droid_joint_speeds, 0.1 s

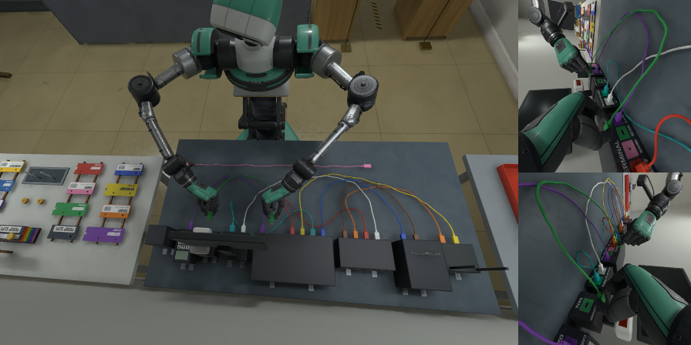R joints 110 46 -105 82 119 -27 -86, 704 -143 98, 70 1 -71, -1 100 0, 4, tips 15 34 124, 15 61 125, 7 45 63, -10 43 56, -22 42 51. L joints 110 40 -106 83 109 -24 -73, 703 93 98, 70 0 -71, 0 100 -1, 4, tips 15 -33 124, 16 -60 125, 6 -45 63, -10 -43 56, -22 -42 51. Torso joints 169. Base. Camera 908 132 939, -41 -11 -91, -8 99 -8

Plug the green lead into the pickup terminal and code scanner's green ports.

[-0.03, -0.01, 0.02, -0.03, 0.01, 0.00, -0.03, 1.00, 0.000, 0.000, 0.000, 0.000, 0.000, 0.000, 0.000, 0.000, 0.000, 0.000, 0.000, 0.000, 0.000, 0.000, 0.000, -0.04, -0.02, 0.01, -0.04, 0.00, 0.01, -0.03, 1.00, 0.000, 0.000, 0.000, 0.000, 0.000, 0.000, 0.000, 0.000, 0.000, 0.000, 0.000, 0.000, 0.000, 0.000, 0.000, 0.000, 0.000, 0.000, 0.00]
